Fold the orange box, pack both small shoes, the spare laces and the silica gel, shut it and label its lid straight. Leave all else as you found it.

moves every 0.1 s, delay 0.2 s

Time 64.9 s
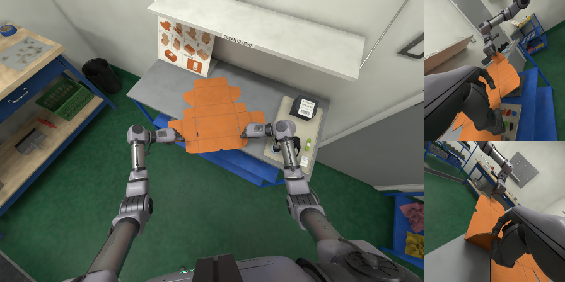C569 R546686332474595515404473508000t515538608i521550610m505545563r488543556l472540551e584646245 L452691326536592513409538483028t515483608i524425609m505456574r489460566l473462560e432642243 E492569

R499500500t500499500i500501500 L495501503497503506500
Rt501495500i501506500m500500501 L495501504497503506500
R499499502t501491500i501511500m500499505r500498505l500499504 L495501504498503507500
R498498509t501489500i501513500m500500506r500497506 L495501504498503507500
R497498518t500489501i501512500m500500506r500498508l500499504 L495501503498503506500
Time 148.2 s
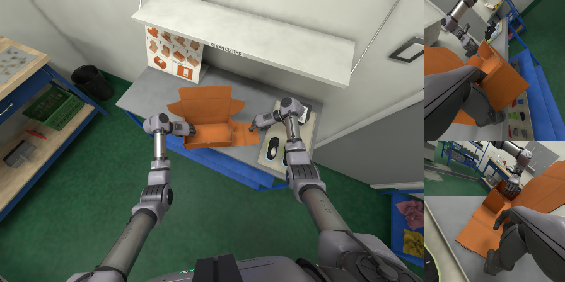C569 R564688343489599499401489496026t516519608i523575610m505544574r489540566l473538559e581633270 L463692336509598519401510496049t515485624i523421625m505421625r486421622l464417609e451638252 E492569

R502508501r500500501 L504500499493500504500l500502500
R502506500 L504500499494500503500
R501505500 L503500499496501502500
R500505500 L502501499497500501500l500501500
hold
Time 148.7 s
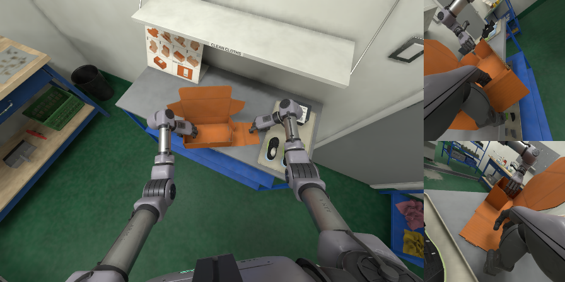C569 R565693343489599499401489496027t516517608i524575609m505544574r489540566l473538560e580633271 L465692335503600507400503495052t515486624i523420625m505419625r486420622l465419609e454635256 E492569

L501500500
hold
hold
hold
hold
R501500500 L500499501
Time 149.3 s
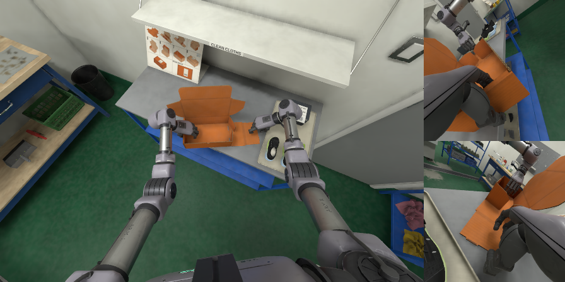C569 R565694343489599499401489496027t516517608i524575609m505544574r489540566l473538560e580633271 L465692335502600505400503495052t515486624i523420625m505419625r486420622l465419609e454634257 E492569

R501499500
hold
hold
R492489500503498500500 L500502500
R482477502507496501500 L500503500
R472468502509494502500 L500506500
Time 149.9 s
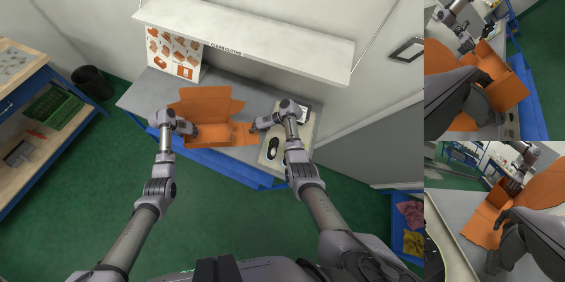C569 R565693343489599499401489496027t516517608i524575609m505544574r489540566l473538560e580633271 L465692335502600505400503495052t515486624i523420625m505419625r486420622l465419609e454634257 E492569

R465465503510493501500 L500508500
R456466503510494501500 L500507500
R451470503509495501500 L499507500
R454475503508495501500 L499508499
R463483503507496501500 L500510499500500501500
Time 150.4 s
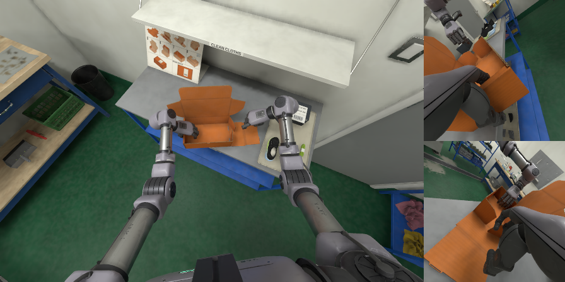C569 R549677345487598515402490484027t516517608i524575609m505544574r489540566l473538560e575638266 L465695335503600505400503495052t515486624i524420625m505419625r486420622l465419609e454633258 E492569

R476505501 Li500501501
R489530499501499500500
R494536499
R492529499
R485517499
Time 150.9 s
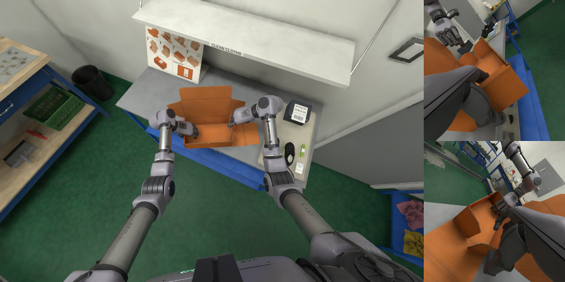C569 R532676346485596523403491477027t516517608i524575609m505544574r489540566l473538560e562640265 L465695335505600505400505496052t515486624i523420625m505420625r486420622l465419609e453633259 E492569

R477507498
R474502498 Lt501501500i500499501
R474500498 Li500499502
R478499498 Li500499502
R484500499
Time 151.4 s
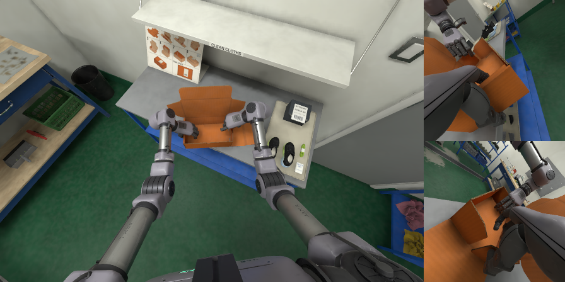C569 R522684346485596523403491477028t516517608i524575609m505544574r489540566l473538560e554641264 L465695335505600505400505496052t515487624i523420625m505420625r486420622l465419609e453633259 E492569

R491500499
R500499499 Lt499500500i500498501
R515497500
R528493501
R532479501 Li500498500
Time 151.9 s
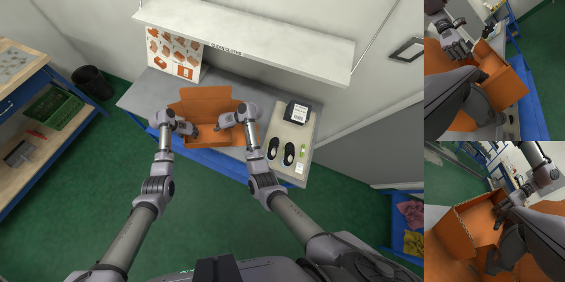C569 R514684345485596524403491477028t516517608i524575609m505544574r489540566l473538560e548641263 L465695335505600505400505497053t515487624i523420626m505420625r486420622l465419609e453633259 E492569

R530467500498501500500
R536471499494503499500
R545483498489506499500
R551495496485508499500
R553504496485508499500
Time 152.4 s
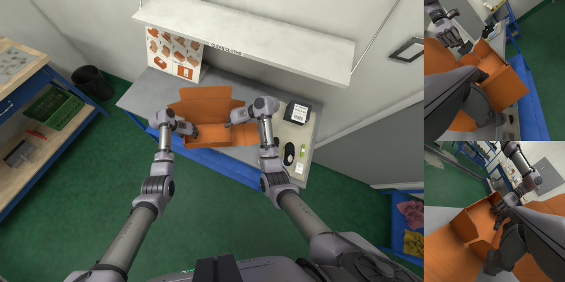C569 R531673345486597520403490480028t516517608i524575609m505544574r489540566l473538560e561640265 L465695335505600505400505497053t515487624i524420625m505420625r486420622l465419609e453633259 E492569

R550517498488506499500
R545528499493503499500
R537535500
R530537501
R518533500500500499500
